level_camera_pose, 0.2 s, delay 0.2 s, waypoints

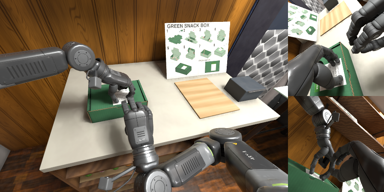R -40 315 272, -26 31 91, -8 -95 30, 13, tips 15 33 124, 24 61 125, 6 61 125, -10 40 66, -22 39 60. L -70 360 356, 0 100 1, -90 1 -44, 32, tips 13 -24 124, 24 -71 125, 6 -70 125, -10 -41 65, -21 -40 58. Base. Head -14 34. Camera 446, 3 69 72, 100 -4 0
R490579318474531591492405530013t500500500i500500500m500500500r500500500l500500500 L482590339500600501410501456032t500500500i500500500m500500500r500500500l500500500 B500500500 E500500

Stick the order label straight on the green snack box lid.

R490579318475531592491405530032t500489500i500511500m500511500r500501499l501500499 L477582339500600500410500457037t502504500i500498500m500497500r500500501l500501501 E503499
